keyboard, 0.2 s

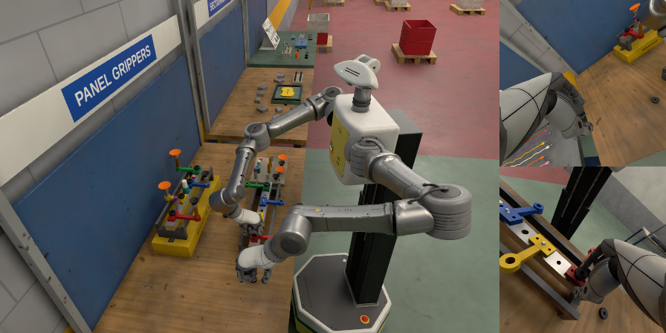R -39 1022 947, 0 100 1, 100 0 0, 23, tips 14 25 134, 17 82 136, 7 47 80, -11 44 70. L -29 801 573, 0 100 0, 99 0 -15, 26, tips 14 -21 134, 16 -80 136, 7 -47 80, -11 -44 71. Base. Camera 1134, -3 58 81, 100 5 0

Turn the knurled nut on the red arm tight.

R> a15 f1 s11 x1
